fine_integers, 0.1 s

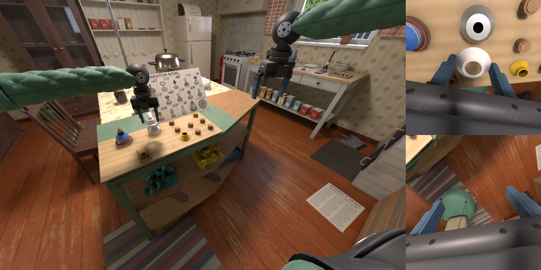R 602 -399 1054, 0 0 -100, 0 -100 0, 110. L 761 104 908, 0 0 -100, 0 -100 0, 59. Camera 140 -21 1263, 77 -18 -62, -23 -97 0
60170,-39884,105401,-31392,-7,27,11000,76068,10356,90822,31393,-12,73,5902

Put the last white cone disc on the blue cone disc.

60178,-39880,105380,-31397,-16,39,11000,75857,16005,90833,31425,-7,44,5320
